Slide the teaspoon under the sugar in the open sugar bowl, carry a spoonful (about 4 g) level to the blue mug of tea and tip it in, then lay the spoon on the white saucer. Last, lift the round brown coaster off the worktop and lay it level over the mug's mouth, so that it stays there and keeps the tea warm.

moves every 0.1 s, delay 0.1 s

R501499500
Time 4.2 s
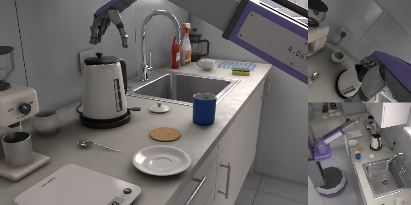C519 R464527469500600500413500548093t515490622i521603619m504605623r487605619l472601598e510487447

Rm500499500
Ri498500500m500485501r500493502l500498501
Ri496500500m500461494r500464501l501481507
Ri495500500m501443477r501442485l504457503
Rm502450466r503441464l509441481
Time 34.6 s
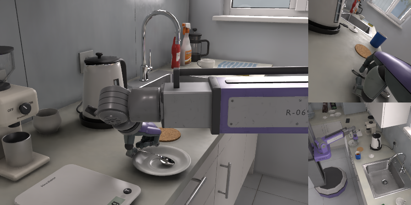C519 R487596429495599516557489581001t518533605i519563605m507534581r491530574l482532567e501549394

R501500501m500501503
Rm500501503
hold
R501499500m499501502
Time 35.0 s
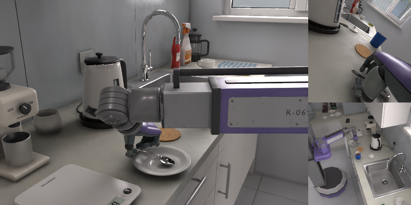C519 R487596429495599516557489581003t518532604i518564604m507536584r491531578l482532570e501549394

Rm499501502
hold
R501497501m500500501
R501491501e500492501
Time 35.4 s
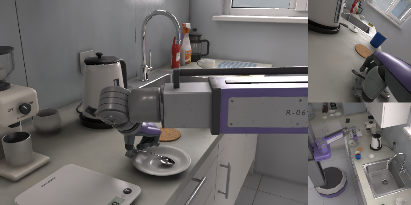C519 R487596429495599516557489581004t518532604i518564604m506537587r491531578l482532570e501549394

R501483501e500484500
R501476500e500477500
R501474500e500475500
R501474501e500475500
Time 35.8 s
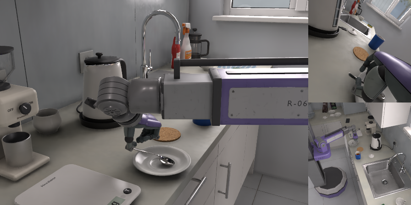C519 R487588429495599516557490581003t518532604i518564604m506536587r491531578l482532570e501540394

R501476501e500477501
R501478501e500479500
R501481500e500481500
R501487500e500486500
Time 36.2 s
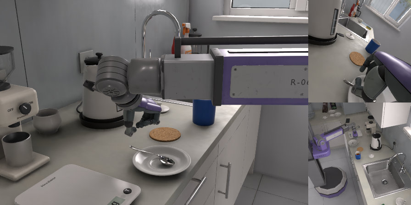C519 R487578429495599516557489581003t518532604i518564604m506536587r491531578l482532570e502530394

R501494501
hold
hold
hold
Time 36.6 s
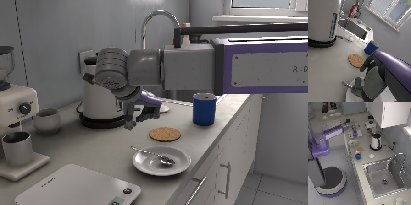C519 R487576429495599516557489581003t518532604i518564604m506536587r491531578l482532570e502529394

hold
R503503511498496500500t499497500i499502501
R505508523497492499500t500494500i499506501
R506513535496488498500t500491501i499509500
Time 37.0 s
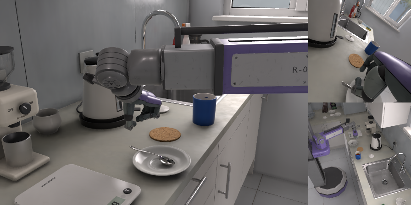C519 R487577432495599514554491584006t517530604i518565605m506536587r491531578l482532570e504530398

R507516543495485497500t499490502i498510500
R508516548494483496500t498490502i498510501
R508514547495482496500t498489505i498510506
R509508541496482498500t499488510i499511511
